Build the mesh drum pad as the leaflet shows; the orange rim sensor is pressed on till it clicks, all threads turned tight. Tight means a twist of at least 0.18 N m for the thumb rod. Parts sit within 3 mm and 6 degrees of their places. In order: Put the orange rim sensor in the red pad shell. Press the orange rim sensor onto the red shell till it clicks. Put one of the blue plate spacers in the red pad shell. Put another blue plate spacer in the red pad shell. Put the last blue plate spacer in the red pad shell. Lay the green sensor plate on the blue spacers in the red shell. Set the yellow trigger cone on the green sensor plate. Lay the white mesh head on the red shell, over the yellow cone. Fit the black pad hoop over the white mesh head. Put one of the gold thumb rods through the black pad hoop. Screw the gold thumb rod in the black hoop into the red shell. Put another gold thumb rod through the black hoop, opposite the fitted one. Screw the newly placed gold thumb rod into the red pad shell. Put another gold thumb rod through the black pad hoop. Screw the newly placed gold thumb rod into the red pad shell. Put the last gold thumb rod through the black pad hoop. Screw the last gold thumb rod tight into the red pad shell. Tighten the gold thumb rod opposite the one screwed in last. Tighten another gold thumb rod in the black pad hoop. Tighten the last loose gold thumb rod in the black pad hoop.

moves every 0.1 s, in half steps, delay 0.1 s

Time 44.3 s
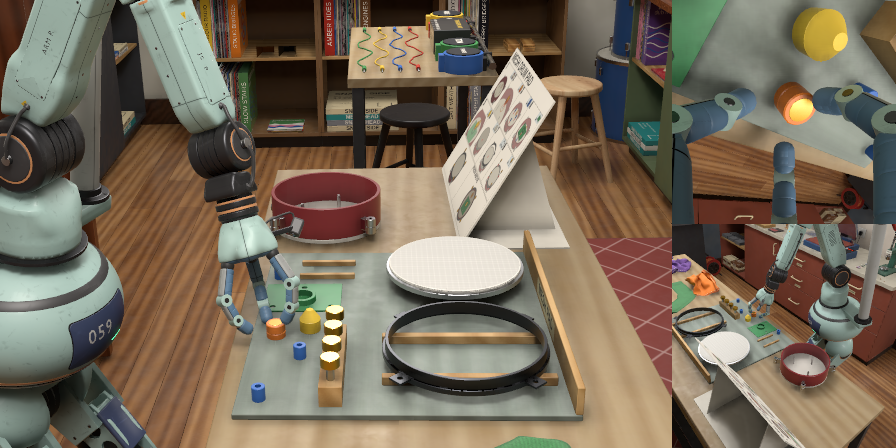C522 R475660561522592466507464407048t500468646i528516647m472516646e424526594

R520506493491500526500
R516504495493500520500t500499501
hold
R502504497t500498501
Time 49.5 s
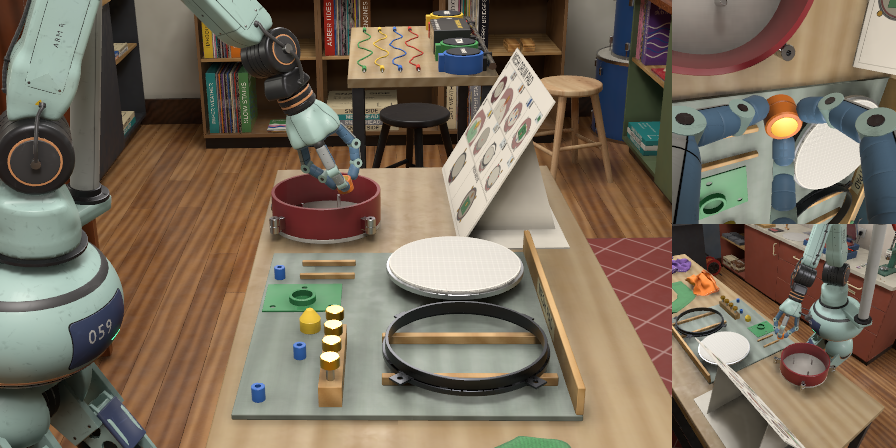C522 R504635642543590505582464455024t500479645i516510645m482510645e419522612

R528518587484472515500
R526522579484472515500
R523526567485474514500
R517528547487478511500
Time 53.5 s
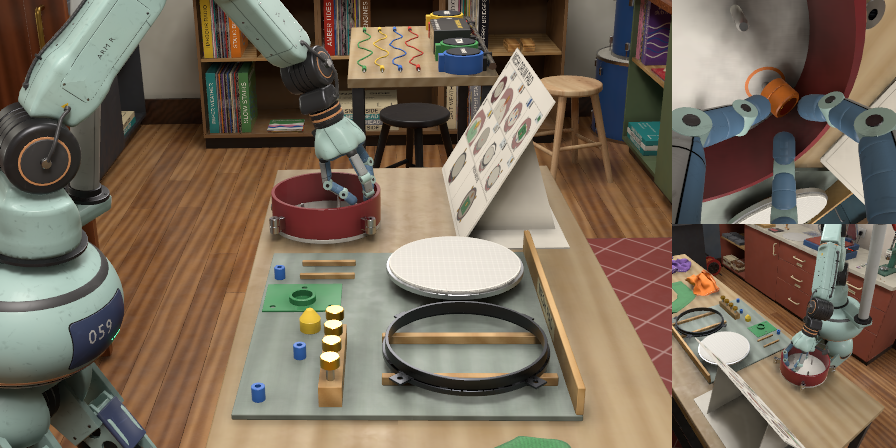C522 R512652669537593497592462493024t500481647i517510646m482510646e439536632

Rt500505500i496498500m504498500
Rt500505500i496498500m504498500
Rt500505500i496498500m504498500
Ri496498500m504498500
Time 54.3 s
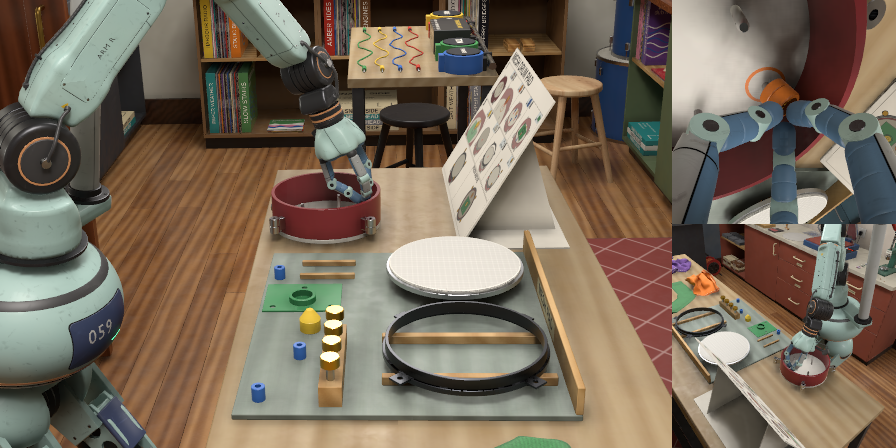C522 R512653669537593497592462493004t500491646i509505646m491505646e439536632

R498514499t500498501
R500514500
R500518500i502501502
R500524500
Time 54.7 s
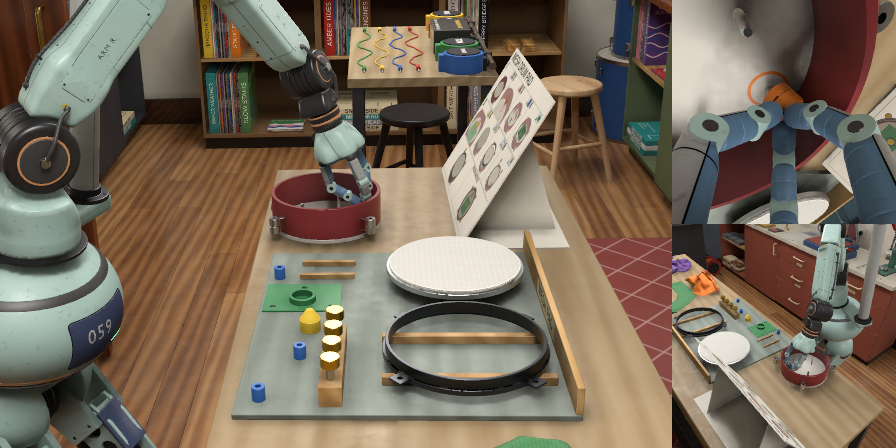C522 R512654669538592497592462492003t500490647i507505645m492505646e439537632

R500528500m500500501
R503532500
R503532500i504499503
R504534498i504498503m500498501
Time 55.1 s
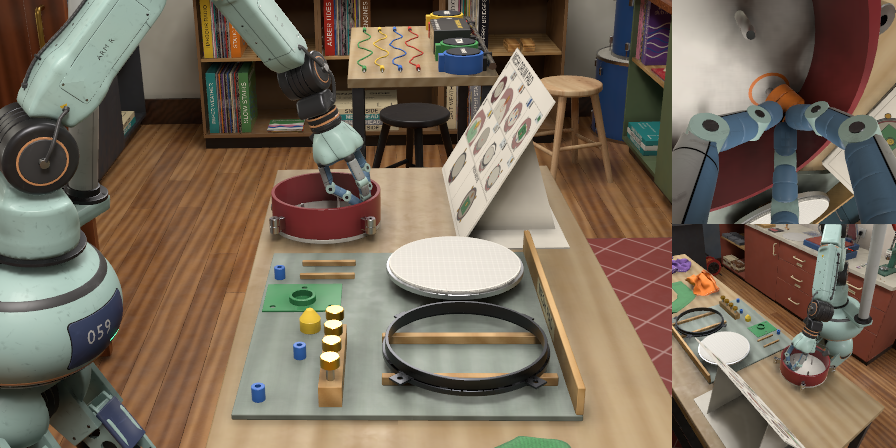C522 R511654669539592497592461492004t500490647i507506645m491507646e440537632

hold
R504536498i505497504
Rm500497502
hold
Ri506497504m500496502
Ri507497504
Rm500496501
Ri507497504
R503540500i508496504
R503544500
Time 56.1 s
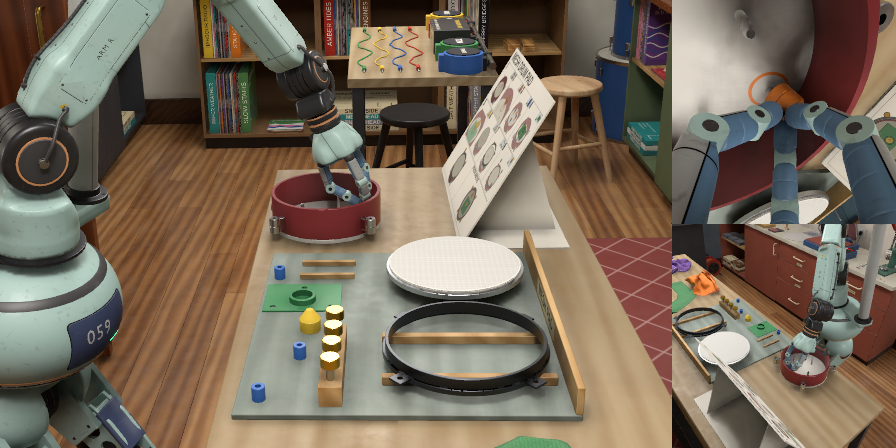C522 R511654669540592497591460492003t500490647i507506646m492506647e439537632

hold
Ri509496504m499496501
R504546498i510496504
Rm499495501
hold
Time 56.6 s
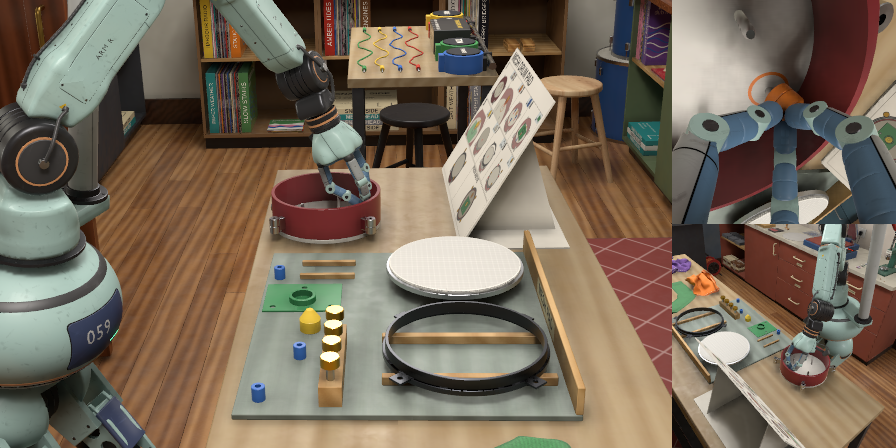C522 R511654669540592498591460492003t500490647i507506646m492506647e439537632

Ri511495504m499495501
Rm499495500
hold
Ri512495504m499494500
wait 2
R503524500t500494500i519498504m492497501
R504500501i520499504m491498501
R507470500i517500503m490499501
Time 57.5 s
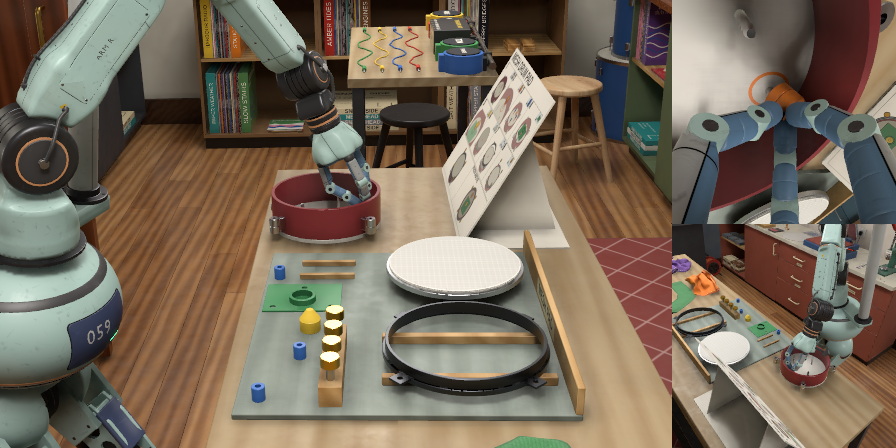C522 R511654669539592497592461492006t500489647i511504647m492505646e439537632

R506438502i497504499m495502501
R502426501i490504498m501504500
R502434501i489503497m503504499
R503460500i493501498m503503499
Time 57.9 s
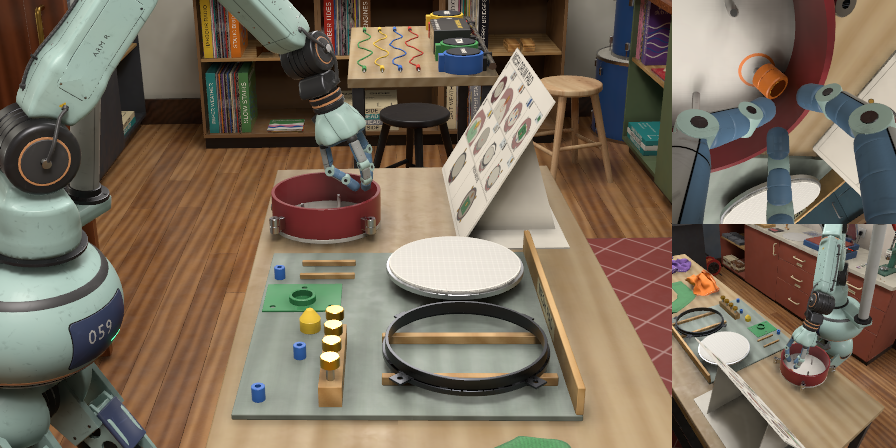C522 R512644669538593497592462493021t500484647i521507649m483505647e435533629

hold
R500500500
hold
hold
Rt500508500i499501502m500500502
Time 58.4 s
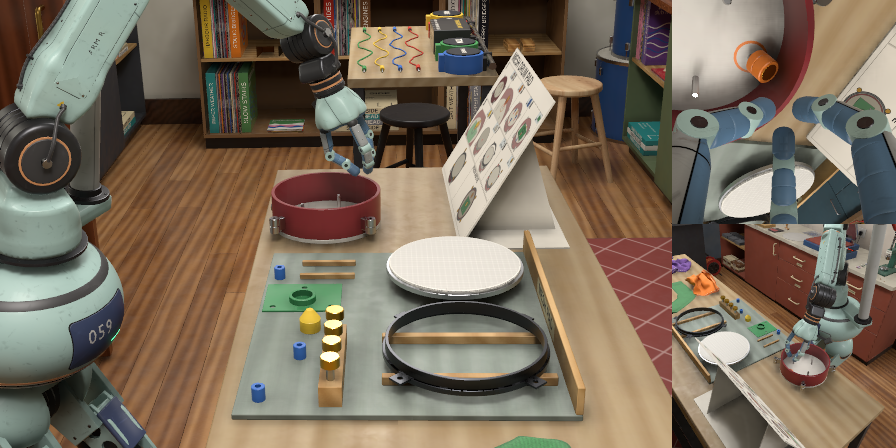C522 R512639669537593497592463493016t500484647i514508647m486508646e433531628

Rt500525497i499502504m500500505
Rt500540489i499503507m499500508
Rt500540484i499503506
Rt500527486i500503504
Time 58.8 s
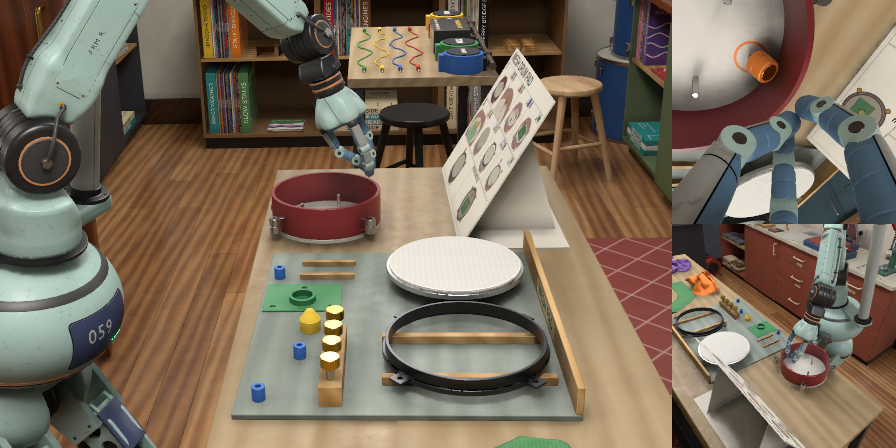C522 R512639669537593497592463493017t500513643i515511653m484509653e433531628

Rt500513491i499501502m504497500
Rt500503497i496499499m501499500
Rt500496503i494496496m502499498
Rt500487509i494495484m504499487
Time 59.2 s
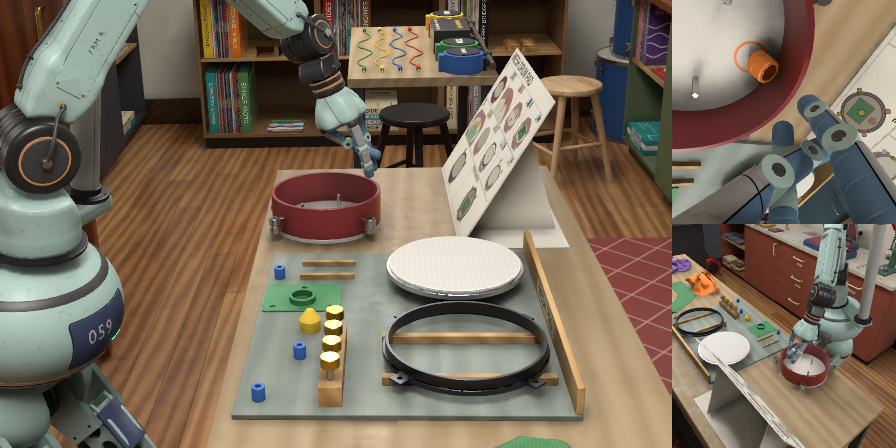C522 R512639669537593497592463493027t500532631i513512655m486507655e433531628

Rt500479512i501497467m503499468
Rt500475511i506499460m496503459
Rt500479509i509503471m492505467
Rt500481510
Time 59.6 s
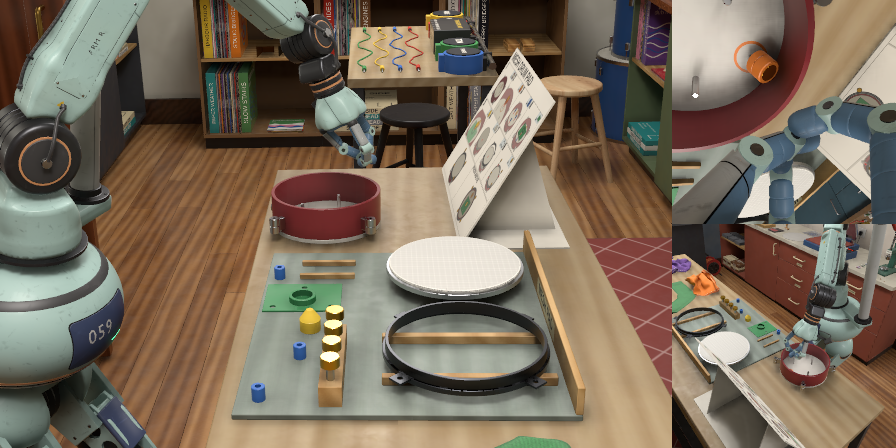C522 R512639669537593497592463493016t500518638i514505624m486505624e433531628

Rt500490504i502503491m497503495
Rt500496501i502502495m498501497
Ri502501497m499501498
R500502500497492500500
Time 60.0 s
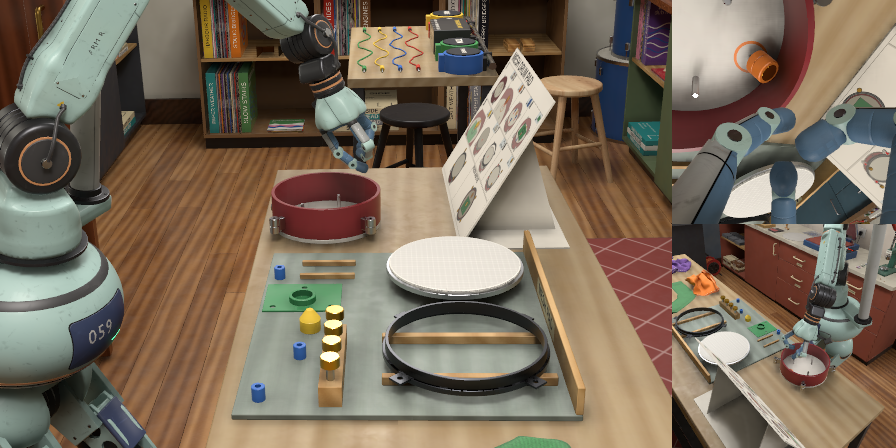C522 R512639669537593497592463493009t500501646i515509609m484509610e433531628

R503504500495484504500
R504506498494476505500
R504506498491470506500
R501506498491468506500
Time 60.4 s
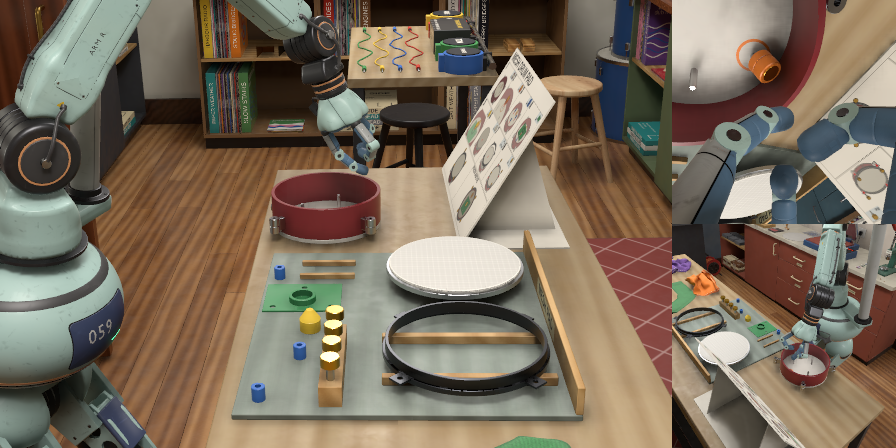C522 R513640669535594498593465507009t500500647i517509609m484510608e434532628

R501506498491468506500
R504506498491466506500
R504506498491466506500
R501508498491468506500
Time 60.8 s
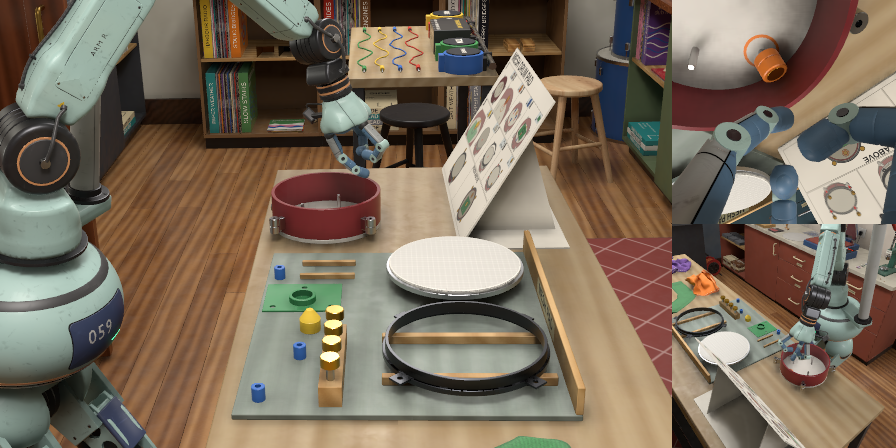C522 R513641669531595500590471532009t500500647i517509609m484510608e435533628

R501508498491468506500
R504508498491468506500
R504510498491468506500
R503512500491468506500
